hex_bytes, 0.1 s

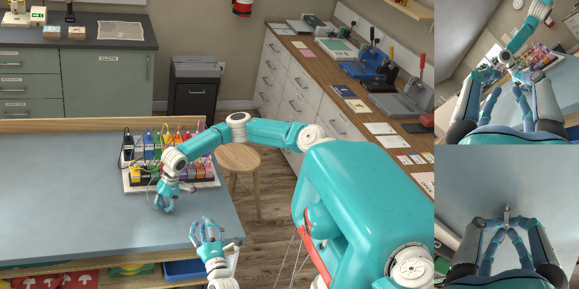R -58 1102 1176, -10 99 -3, -79 -10 -61, 10, tips 0 -14 121, 14 0 122, 0 10 120, -10 0 120. L 75 940 945, -30 -25 92, 95 0 31, 30, tips 0 22 123, 22 0 123, 0 -22 123, -22 0 123. Base. Camera 1123, 7 56 82, 99 -12 0

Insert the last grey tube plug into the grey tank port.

81F8146DE82C7FE8A9F4D800800800800800800800800800800800800800800800800800800C1F800800800800800800800800800800800800800800800
